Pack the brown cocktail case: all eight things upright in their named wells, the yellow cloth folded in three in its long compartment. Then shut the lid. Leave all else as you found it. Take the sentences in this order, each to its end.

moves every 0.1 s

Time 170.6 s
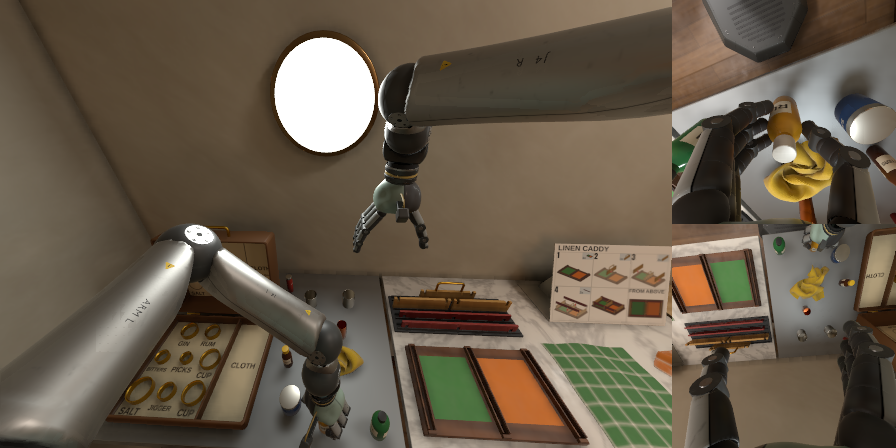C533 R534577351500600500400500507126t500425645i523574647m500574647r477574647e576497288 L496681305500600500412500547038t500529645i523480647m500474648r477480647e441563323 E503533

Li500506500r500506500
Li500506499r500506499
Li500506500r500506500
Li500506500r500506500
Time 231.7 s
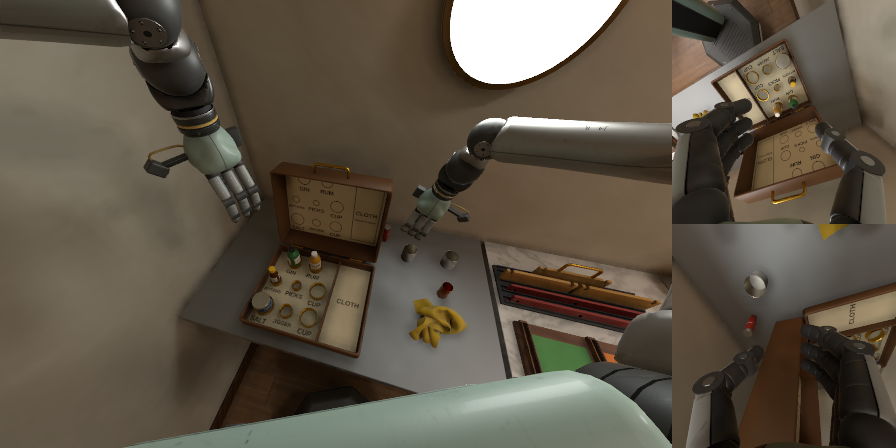C548 R564632366478597511454500411042t500467645i523528646m500528646r477528646e622537301 L450579337500600500431500573073t500546645i523456646m500455647r477456646e404494277 E492548

R514525525502487503500i500502500m500502500r500502500
R513525526502487503500
R513525525502488503500e486520516
R513525525502488503500
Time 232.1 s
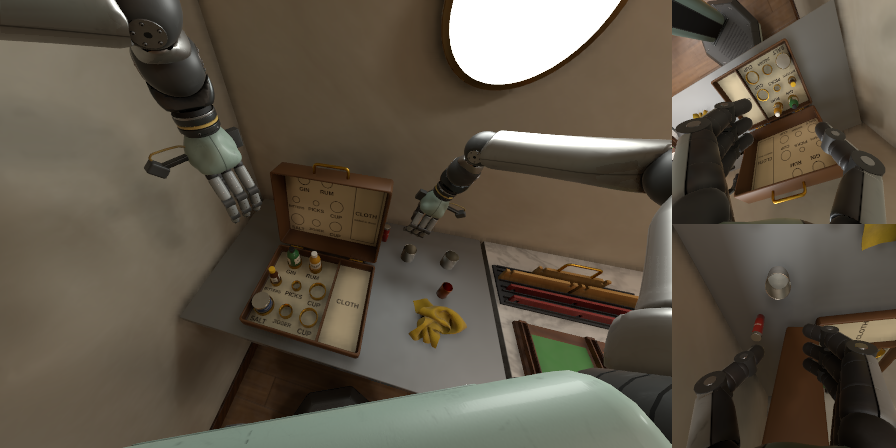C548 R570643377472596508472500404044t500468645i523530646m500530646r477530646e618544307 L450579337500600500431500573073t500546645i523456646m500455647r477456646e404494277 E492548

R513526524501488503500
R513525525501487503500
R513526524501488502500
R511527522501489502500
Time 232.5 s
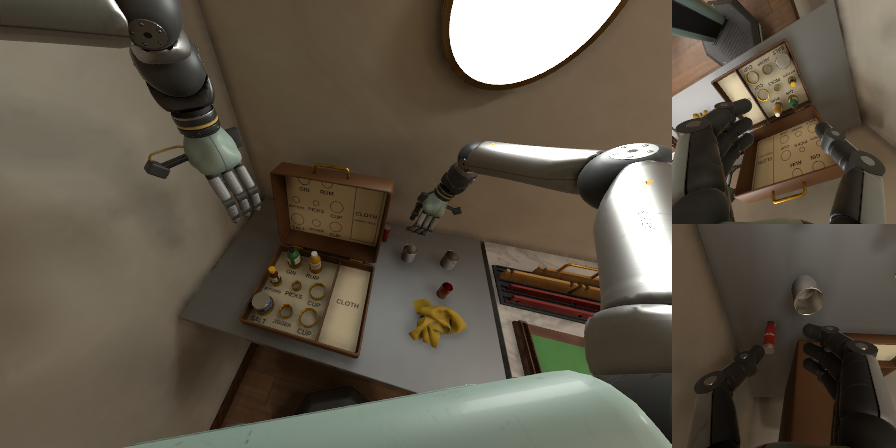C548 R576655388466594502490499400044t500468645i523530646m500530646r477530646e606552316 L450579337500600500431500573073t500546645i523456646m500455647r477456646e404494277 E492548

R505530517501492502500
R497532511501496501500
R486528509
R478522509501500500500
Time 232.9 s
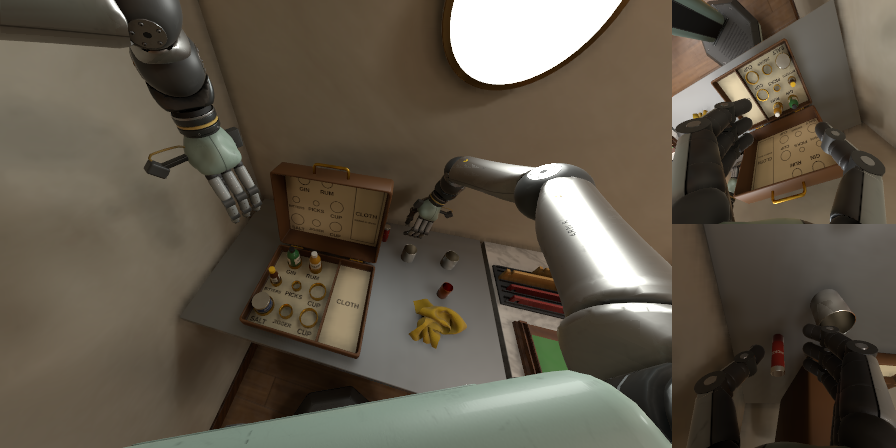C548 R575668394464593500499499400044t500468645i523530646m500530646r477530646e592565322 L450579337500600500431500573073t500546645i523456646m500455647r477456646e404494276 E492548

R477515507
R482509504
R491504502e483513503
R497500500e489509501
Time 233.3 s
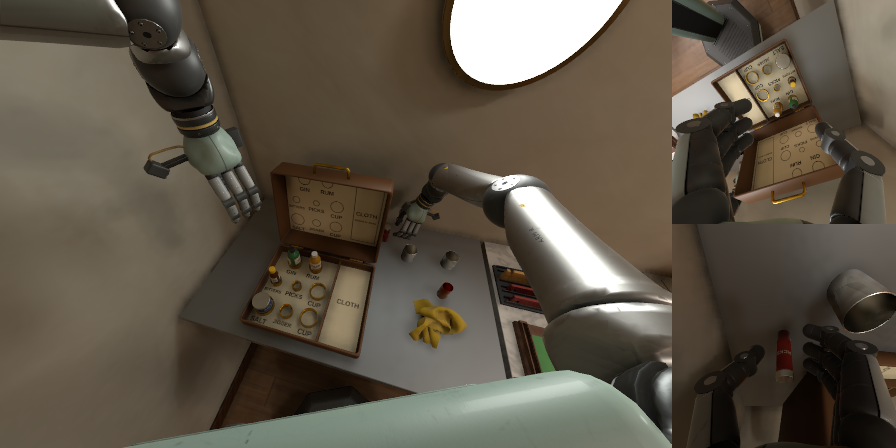C548 R568673398464593500499500400044t500468645i523530646m500530646r477530646e584571324 L450579337500600500431500573073t500546645i523456646m500455647r477456646e404494276 E492548

hold
hold
hold
hold
R499498497
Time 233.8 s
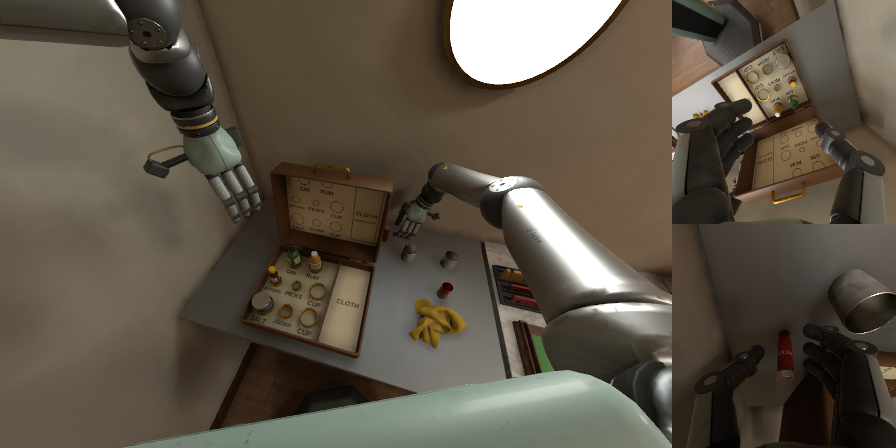C548 R568673398464593501498500400044t500468645i523530646m500530646r477530646e583572325 L450579337500600500431500573073t500546645i523456646m500455647r477456646e404494277 E492548

R499497496
R499497496
hold
hold
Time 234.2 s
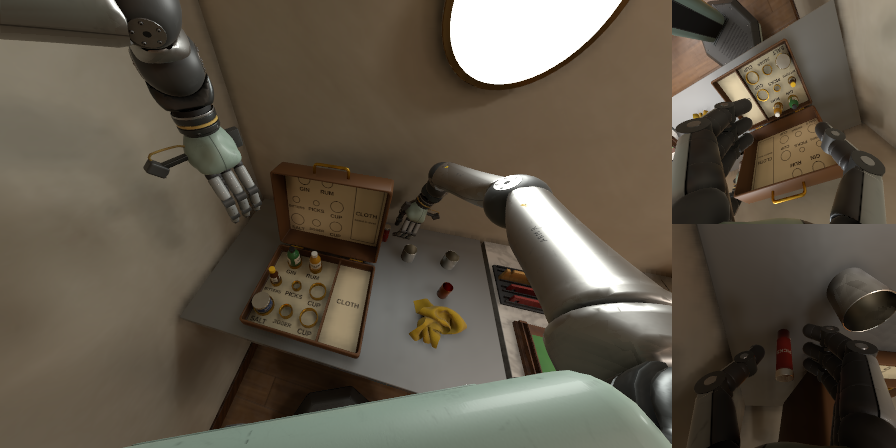C548 R567673397464593501498500400044t500468645i523530646m500530646r477530646e584571324 L450579337500600500431500573073t500546645i523456646m500455647r477456646e404494277 E492548

hold
R492503499
R484507500
R478508500
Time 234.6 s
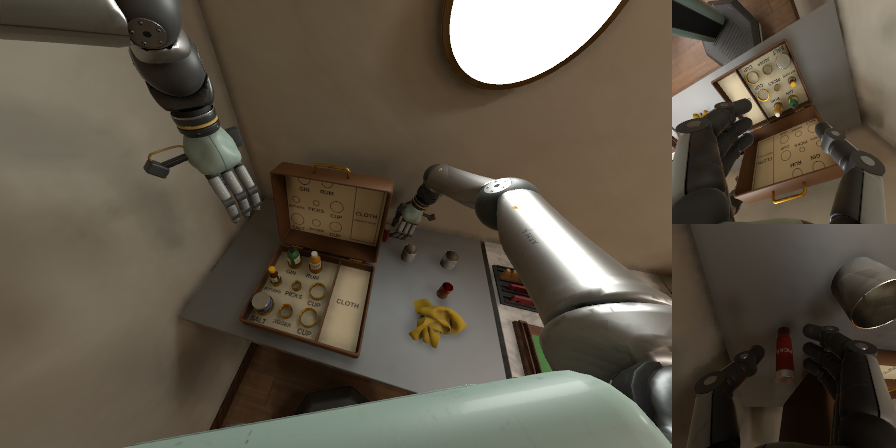C548 R563675398464593500498500400044t500468645i523530646m500530646r477530646e581573325 L450579337500600500431500573073t500546645i523456646m500455647r477456646e404494277 E492548

R477505500500500499500
R479502499
R483499498
R490498497
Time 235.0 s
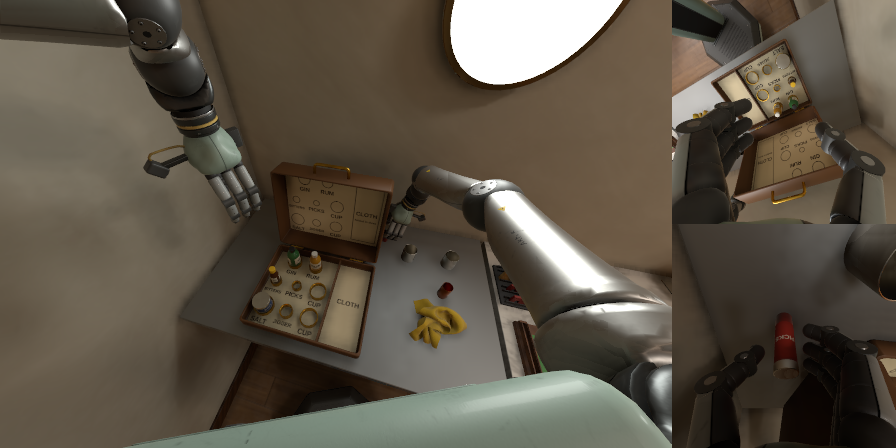C548 R555676399465594500499500400044t500468645i523530646m500530646r477530646e576574326 L450579337500600500431500573073t500546645i523456646m500455647r477456646e404494277 E492548

hold
hold
hold
Rt500502500i500499500m500499500r500499500
Rt500506500i500495500m500495500r500495500
